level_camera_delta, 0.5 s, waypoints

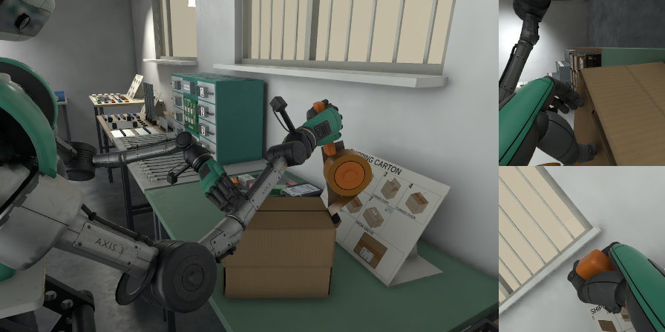R 178 136 852, 4 -3 100, 93 -37 -5, 0, tips 37 68 101, 20 37 78, 6 34 78, -8 28 75, -19 29 76. L -31 370 783, 75 66 -5, 2 5 100, 58, tips 10 -12 124, 17 -83 125, 4 -86 125, -13 -86 121, -28 -89 109. Base. Camera 574, 0 31 95, 100 -1 0

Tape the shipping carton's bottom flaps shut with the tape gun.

R473488502500501497500t498520481i500497493m500499493r500501495l503498493 L502512501502499502504t505503501i504498501m500501500r500500500l500501500 B500500500
